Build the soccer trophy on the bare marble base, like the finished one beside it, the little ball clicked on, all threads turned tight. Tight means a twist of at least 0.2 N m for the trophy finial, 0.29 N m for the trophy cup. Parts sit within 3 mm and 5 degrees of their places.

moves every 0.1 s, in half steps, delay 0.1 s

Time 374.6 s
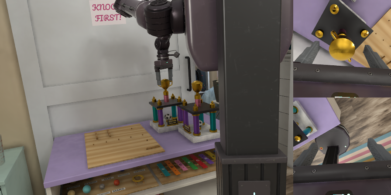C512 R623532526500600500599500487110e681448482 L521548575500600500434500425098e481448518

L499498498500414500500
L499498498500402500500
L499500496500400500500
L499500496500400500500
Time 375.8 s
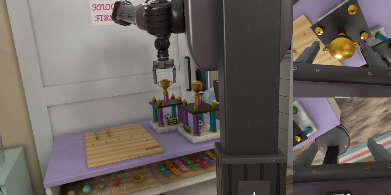C512 R623532525500600500599500487110e681448482 L521548575500600500599500487098e477457519

L501498498500400500500e507496502
L499500496500400500500
L499496496501400502500e505502503
L499500496500400500500e509496504
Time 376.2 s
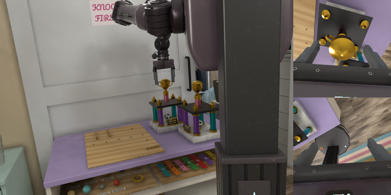C512 R623532526500600500599500487110e681448482 L521548575500600500580500560098e477458519

L501498498502400499500
L501498498500398500500e507500504
L499500498500400500500
L499498498500400500500e505506505
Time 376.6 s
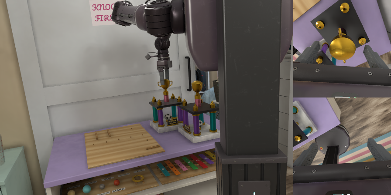C512 R623532526500600500599500487110e681448482 L521548575500600500515500599098e477458519

L499500496500400500460e507496502
L499498498500400500460
L499498496500408500460e507500504
L499498496500442500500
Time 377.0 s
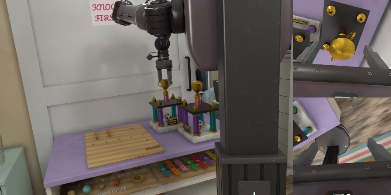C512 R623532526500600500599500487110e681448482 L521548575500600500442500582098e477457519

hold
L499500498500498500460
L499500498500500500470
hold
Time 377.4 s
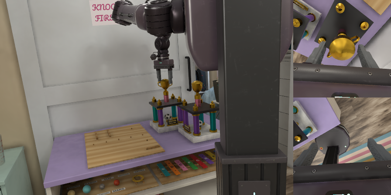C512 R623532526500600500599500487110e681448482 L521548575500600500430500571055e477457519

hold
hold
L499498496500544500500e509490502
L499498496500586500500
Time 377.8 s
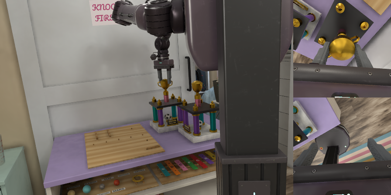C512 R623532526500600500599500487110e681448482 L521548575500600500440500580053e477456519

L501498496500598500500
L501498496500600500500e518480503
L501498496500602500500
L499498496500600500500
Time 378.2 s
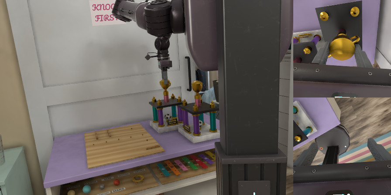C512 R623532526500600500599500487110e681448482 L521548575500600500512500599053e479452518

L499498496500600500500e509498504
L499498496501600502500e505506505
L499498496500600500500
L501498496500600500500e508504506
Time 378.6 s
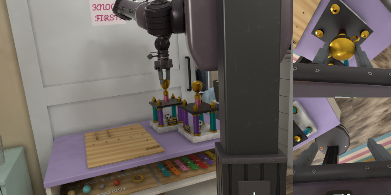C512 R623532526500600500599500487110e681448482 L521548575500600500578500562053e479451518

L499498496500600500500
L499498496500600500500e508504506
L499498496501600502500e505506505
L499498496501600502500e508506506
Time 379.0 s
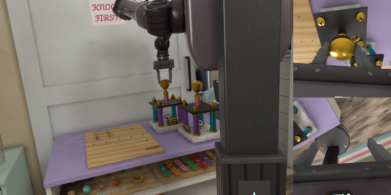C512 R623532526500600500599500487110e681448482 L521548575500600500600500490053e479451518

L499498496501600502500
L499498496501602502500e510502506
L499498496501602502500
L499498496501600502500e508506506
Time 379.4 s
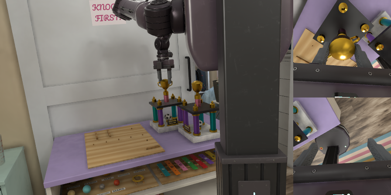C512 R623532526500600500599500487110e681448482 L521548575500600500564500423053e479451518

L499498496501600502500
L499498496501600502500e510500506
L499498496500600500500e505504505
L499498496500600500540
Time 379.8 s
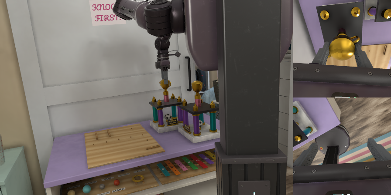C512 R623532526500600500599500487110e681447482 L521548575500600500492500400053e480451518

L499498496500600500540
L499496496500594500540
L499496496500558500540
L499496496500520500540
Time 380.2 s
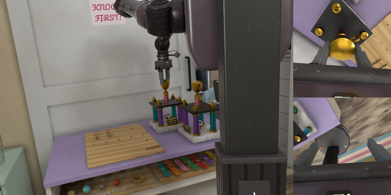C512 R623532526500600500599500487110e681448482 L521548575500600500435500424059e481448518

L501498498500502500538
hold
hold
L499498498
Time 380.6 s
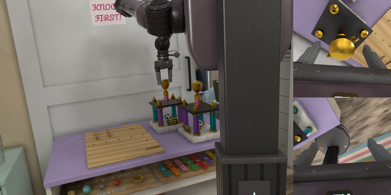C512 R623532526500600500599500487110e681447483 L521548575500600500434500425093e481448518

hold
hold
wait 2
L499498498502458499500
L499498498502414499500
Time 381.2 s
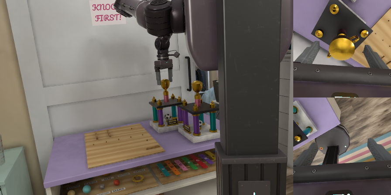C512 R623532525500600500599500487110e681447482 L521548575500600500438500422097e481449518

L499500498500398500500
L499500498500398500500
L499498496500398500500
L499498496500398500500
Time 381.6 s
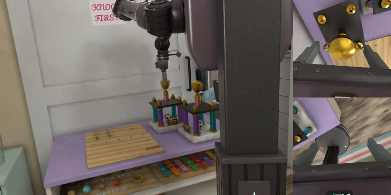C512 R623532526500600500599500487110e681448482 L521548575500600500510500400097e478454518

L499498498500398500500
L501500498500398500500e504514505
L501500498502400499500
L501498496502400499500e505502503
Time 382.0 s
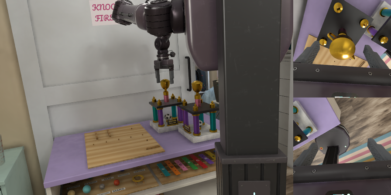C512 R623532526500600500599500487110e681448482 L521548575500600500578500437097e477458519

L499498496500398500500
L499496498500398500500e507500504
L499500496500398500500
L501498498500398500500e507500504
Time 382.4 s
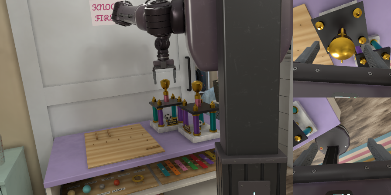C512 R623532526500600500599500487110e681448482 L521548575500600500599500510097e477458519

L499500498500398500500e509496504
L499496498500400500500
L499498496500398500500e505500503
L499500496500398500500
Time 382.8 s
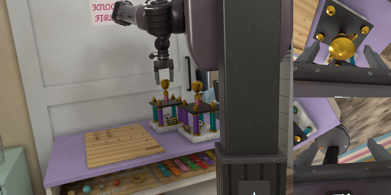C512 R623532526500600500599500487110e681448482 L521548575500600500563500578097e477457519

L501498498500400500500e507500504
L499500498500398500500e509496504
L499498498501398502500
L501498496500398500500e507502504
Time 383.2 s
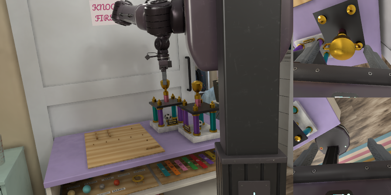C512 R623532526500600500599500487110e681448482 L521548575500600500490500599097e477458519

L499498496500398500500
L499498498500398500500e507498504
L499500498500398500500
L501496498502400499500e505500503
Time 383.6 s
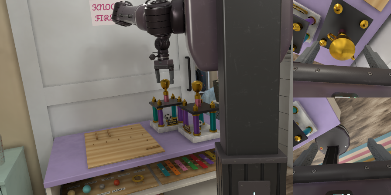C512 R623532526500600500599500487110e681447483 L521548575500600500422500563097e477458519

L499500496500398500500e507498502
L499498496500398500460
L499498498500398500460
L499498498500404500460e501514504
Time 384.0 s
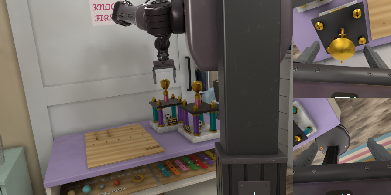C512 R623532526500600500599500487110e681448482 L521548575500600500401500489097e476460519

L499500496500442500500
L501498498502482499460
L501498498500498500467
hold
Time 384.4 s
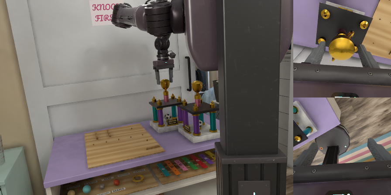C512 R623532526500600500599500487110e681448482 L521548575500600500411500455058e476460519

hold
hold
hold
L499500496500544500500
L499500496500588500500
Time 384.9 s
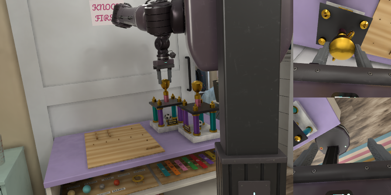C512 R623532526500600500599500487110e681448482 L521548575500600500409500460053e476460519

L499500496500600500500e511482501
L499500496500602500500
L499500496500602500500
L501500496500602500500e513482503
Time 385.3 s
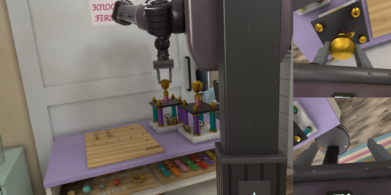C512 R623532526500600500599500487110e681448482 L521548575500600500406500535053e477456519

L501500496500602500500
L501498496500602500500
L499498496500602500500
L499498496500602500500
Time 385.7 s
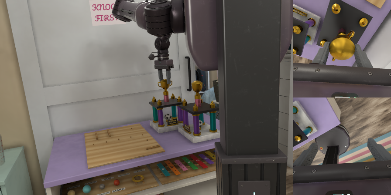C512 R623532526500600500599500487110e681448483 L521548575500600500458500591053e479452518

L499498496500602500500e509498504
L499498496500602500500e508506506
L499498496500602500500
L499498496500602500500e508504506
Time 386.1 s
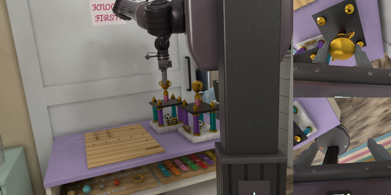C512 R623532526500600500599500487110e681448482 L521548575500600500535500594053e479451518

L499498496501602502500
L499498496501602502500e508506506
L499498496500602500500
L499498496498602501500e508506506
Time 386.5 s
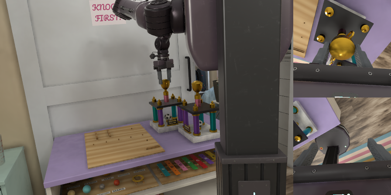C512 R623532526500600500599500487110e681448482 L521548575500600500591500541053e479451518

L499498496500602500500
L499498496500602500500e510502506
L499498496501602502500
L499498496501602502500e508504506
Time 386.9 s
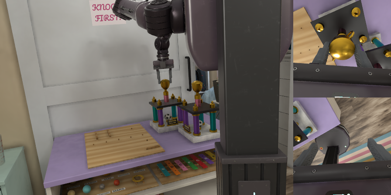C512 R623532526500600500599500487110e681448482 L521548575500600500594500465053e480451518

L499498496501602502500
L499498496501602502500e508506506
L499498496501602502500
L499498496500602500500e507502504
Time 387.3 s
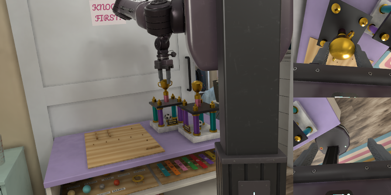C512 R623532526500600500599500487110e681448482 L521548575500600500541500409053e479451518

L499498496500602500500
L499498496500602500540
L499498496500602500540
L499498496500594500540
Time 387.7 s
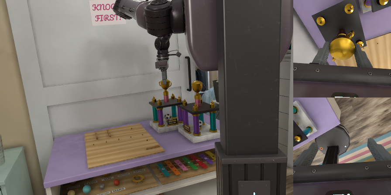C512 R623532526500600500599500487110e681448482 L521548575500600500465500406053e481449518

L499498496500558500540
L499498496500520500540
L499498498501504502531
hold
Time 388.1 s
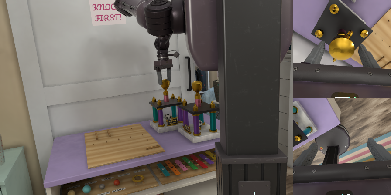C512 R623532525500600500599500487110e681448482 L521548575500600500434500425088e482447518

hold
hold
hold
hold
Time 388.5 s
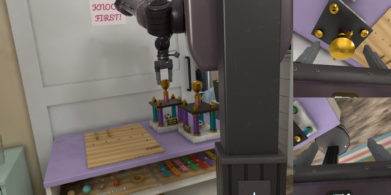C512 R623532526500600500599500487110e681448482 L521548575499600500434499425097e482447518

hold
hold
L499498498502454499500
L499498498502410499500
L499500496499396498500
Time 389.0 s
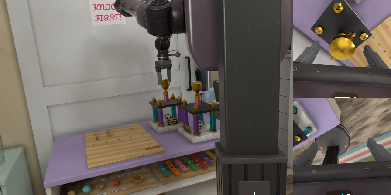C512 R623532526500600500599500487110e681448482 L521548575499600500463500407097e481449518

L499498498499394498500
L499498498500394500500
L501500498501396502500
L501500498502394499500
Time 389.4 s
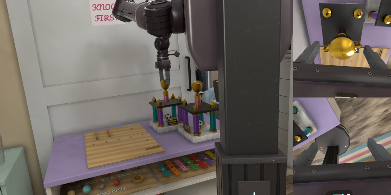C512 R623532526500600500599500487110e681448482 L521548575499600500542500409097e478455519

L499498496502394499500
L499498496500394500500e504512505
L499498498500396500500e510500506
L501498498500396500500
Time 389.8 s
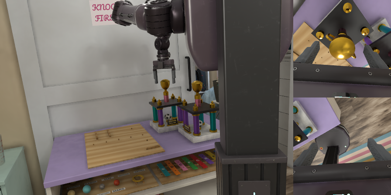C512 R623532526500600500599500487110e681448482 L521548575500600500595500468097e477457519

L501498498500394500500e507502504
L499498496500394500500e507496502
L499498498502394499500
L499500496500394500500e507500504
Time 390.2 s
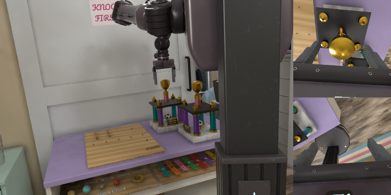C512 R623532526500600500599500487110e681448482 L521548575500600500588500548097e477458519

L499498496500394500500
L501496498500396500500e507500504
L499500498500394500500
L500498500500394500500e509496504
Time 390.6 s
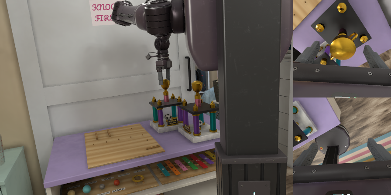C512 R623532526500600500599500487110e681448482 L521548575500600500526500597097e477458519

L499500496500396500500
L501496496500394500500e505506505
L499500496500394500500e507498504
L499498498500394500500e509496504
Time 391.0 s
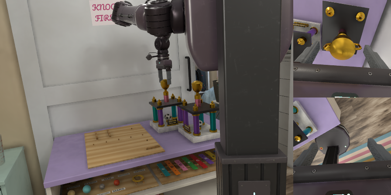C512 R623532526500600500599500487110e681447482 L521548575500600500447500585097e477457519

L501498498500394500500e509496504
L501498498500394500500
L501498498500394500460e507502504
L497500497500396500460
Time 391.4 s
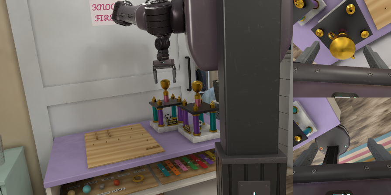C512 R623532526500600500599500487110e681448482 L521548575500600500402500519097e477457519

L499498498500404500460e503508503
L499500496500440500460
L501498498500480500469
L499498496500496500500
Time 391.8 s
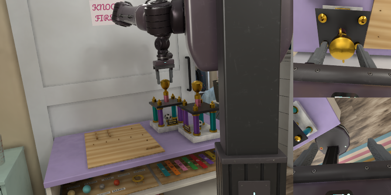C512 R623532526500600500599500487110e681448482 L521548575500600500404500473053e477458519

hold
hold
L499498496500500500494
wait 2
L499498496500546500500
L499498496500590500500
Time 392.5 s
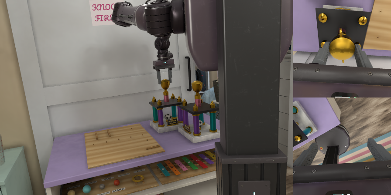C512 R623532526500600500599500487110e681448482 L521548575500600500403500477053e477458519

L499498496500604500500e513482503
L501498496500606500500
L501498496500606500500
L499498496500604500500e515482502
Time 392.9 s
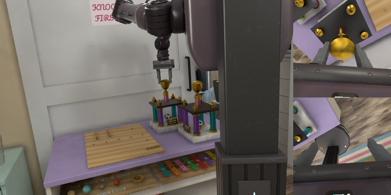C512 R623532526500600500599500487110e681448482 L521548575500600500416500554053e478454518

L499498496500606500500
L499498496500606500500
L499498496500606500500e509496504
L499498496500604500500e506508507
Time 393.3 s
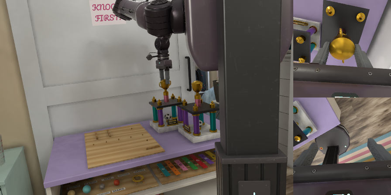C512 R623532526500600500599500487110e681448482 L521548575500600500482500598053e479451518

L499498496500604500500
L499498496500606500500e507502504
L499498496500606500500e507502504
L499498496500604500500e505506505
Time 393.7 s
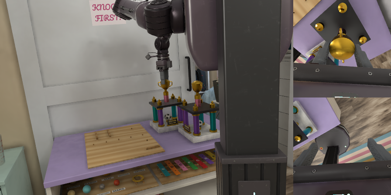C512 R623532526500600500599500487110e681448482 L521548575500600500559500581053e479451518

L499498496501606502500
L499498496501606502500e508504506
L499498496500604500500
L499498496500604500500e508504506
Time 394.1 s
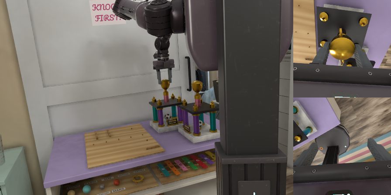C512 R623532526500600500599500487110e681447482 L521548575500600500599500513053e479451518

L499498496500606500500
L499498496501606502500e510504506
L499498496501606502500
L499498496501604502500e508504506
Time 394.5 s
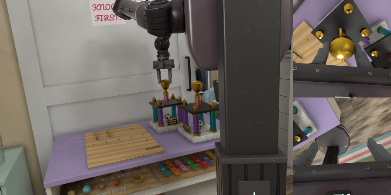C512 R623532526500600500599500487110e681448482 L521548575500600500578500437053e480451518

L499496496501604502500e504512507
L499496496501598502500
L499496496500562500500
hold
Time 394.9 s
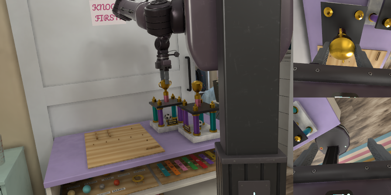C512 R623532526500600500599500487110e681448482 L521548575500600500516500401053e479451518

hold
hold
L499496496500504500514
hold
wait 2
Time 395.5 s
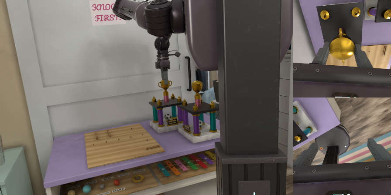C512 R623532526500600500599500487110e681448482 L521548575500600500513500401053e479451518

hold
hold
L502486499500500500540
L502462499500500500540
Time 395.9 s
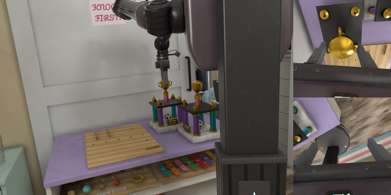C512 R623532525500600500599500487110e681448482 L521548575500600500511500401073e480450518

L505442486500500500530
L510434462
L518444439
L524470421
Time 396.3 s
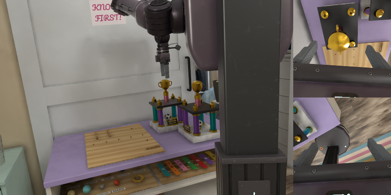C512 R623532526500600500599500487110e681448482 L523536570500600500511500401107e476445513

L526490412
L528496413500500500500
L524500423
L519500435
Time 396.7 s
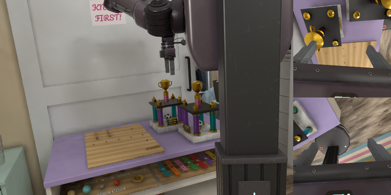C512 R623532525500600500599500487110e681448483 L528533551500600501511501401110e470445509

L514498455
hold
hold
hold
